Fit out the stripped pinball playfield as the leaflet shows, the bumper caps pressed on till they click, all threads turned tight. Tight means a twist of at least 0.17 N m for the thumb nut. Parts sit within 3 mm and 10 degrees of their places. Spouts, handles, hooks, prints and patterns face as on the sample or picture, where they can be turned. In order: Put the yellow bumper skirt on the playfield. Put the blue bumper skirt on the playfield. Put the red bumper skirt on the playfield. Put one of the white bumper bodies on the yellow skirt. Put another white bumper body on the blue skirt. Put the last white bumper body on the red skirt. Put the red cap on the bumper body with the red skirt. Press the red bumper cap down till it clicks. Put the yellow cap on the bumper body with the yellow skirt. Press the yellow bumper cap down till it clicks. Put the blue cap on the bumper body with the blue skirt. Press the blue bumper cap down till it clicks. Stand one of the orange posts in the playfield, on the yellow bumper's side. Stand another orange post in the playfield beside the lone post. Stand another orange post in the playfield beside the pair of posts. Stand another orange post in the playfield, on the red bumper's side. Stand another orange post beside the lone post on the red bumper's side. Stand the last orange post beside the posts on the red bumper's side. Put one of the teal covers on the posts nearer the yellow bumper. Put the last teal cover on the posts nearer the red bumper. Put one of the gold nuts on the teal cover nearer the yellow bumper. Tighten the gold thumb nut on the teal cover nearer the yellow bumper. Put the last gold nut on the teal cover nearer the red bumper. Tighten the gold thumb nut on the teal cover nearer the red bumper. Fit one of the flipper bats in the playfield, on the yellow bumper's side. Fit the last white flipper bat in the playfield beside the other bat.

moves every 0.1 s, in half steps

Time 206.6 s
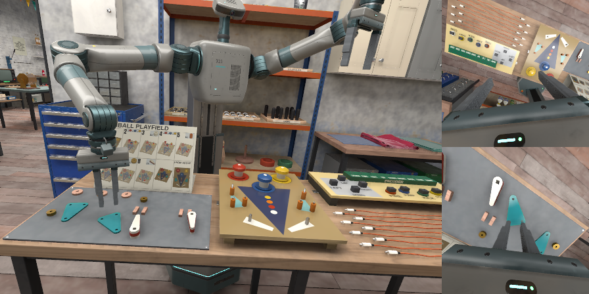C518 R420600399500600501409500458028e370493455 L621482460500600500413500451128e641436540

R499522501
R500510503
hold
R500500503500502500500
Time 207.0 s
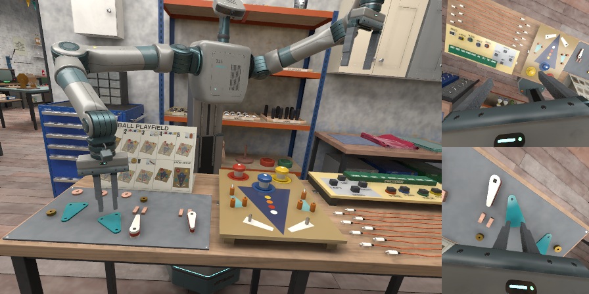C518 R420603399500600500409500458028e370494455 L620482460500600500413500451128e641436540

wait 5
R502496504
hold
R503496503
hold
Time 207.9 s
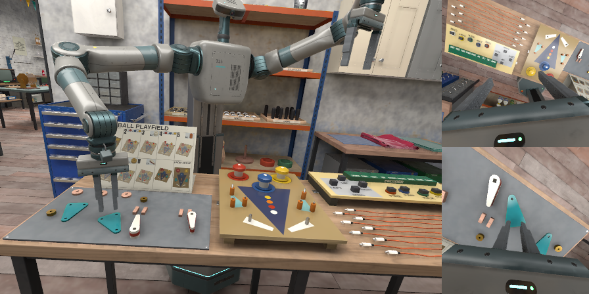C518 R420603399500600501409500459028e370494454 L621482460500600500413500451128e641436540

hold
R500496503500500500540
R500496503500500500540
R500496503500500500531
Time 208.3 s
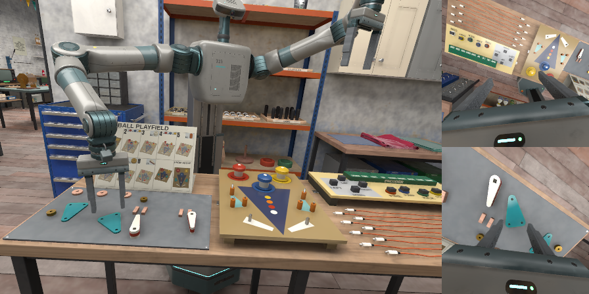C518 R420603399500600501409500459071e370494454 L621482460500600500413500451128e641436540

hold
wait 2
R500506503
R500522503497500500500
R500538503
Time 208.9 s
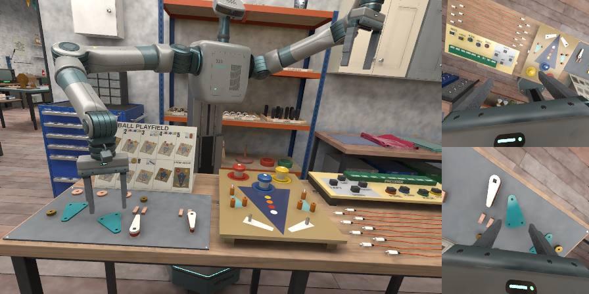C518 R420604399500600500409500459077e371494454 L621482460500600500413500451128e641436540

R500546503
R501542501
R501530501
hold
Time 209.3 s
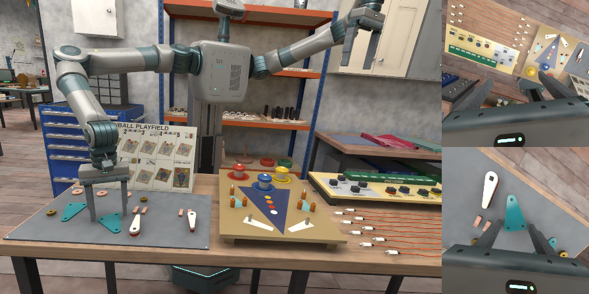C518 R420610399500600500409500459077e372497453 L620482460500600500413500451128e641436540

R500506503
hold
hold
hold
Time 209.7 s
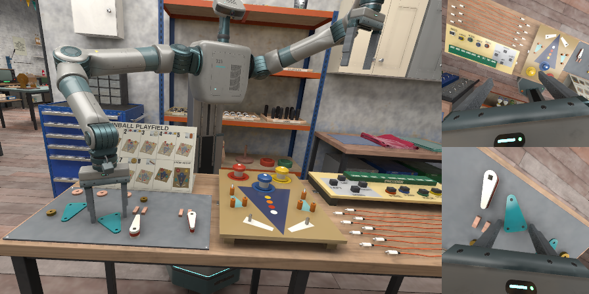C518 R420612399500600500409500459077e373497453 L620482460500600500413500451128e641436540

R500498503500500500460
R500498503500500500460
R500498503500500500460
R500498503500500500490
R500494503500498500490
R501476501500496500490
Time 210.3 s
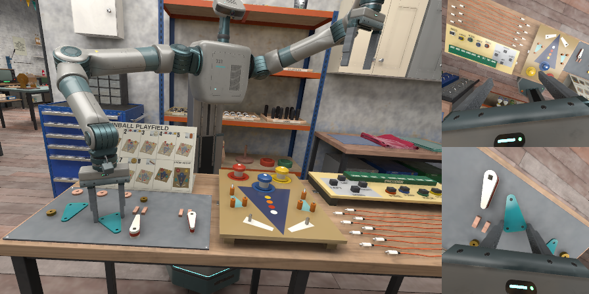C518 R420612399500600500409500459062e373497453 L621482460500600500413500451128e641436540

R503454503500492500500
R511426502500482500500
R522406506500470500500
R544396508500462500500
